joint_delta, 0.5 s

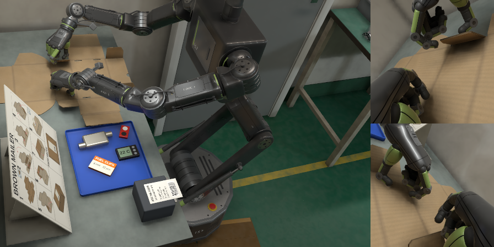R joints 31 34 -5 75 72 -73 -49, 568 -330 842, 14 21 -97, 70 67 25, 26, tips 16 18 106, 16 75 108, 6 44 74, -10 40 66, -22 39 60. L joints 65 -6 -84 47 68 -28 3, 577 -209 805, 9 -21 -97, -62 76 -21, 25, tips 16 -19 106, 16 -75 107, 6 -43 74, -10 -40 66, -21 -39 60. Torso joints 410. Base. Camera 776 1087 2112, -36 -58 -73, -92 34 19

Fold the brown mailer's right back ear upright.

R513463472442483508522499t501500500i500500500m500500499r500500500l500500500 L498498500494504503493501t500500500m500500501r500500500l500500500 B500500500
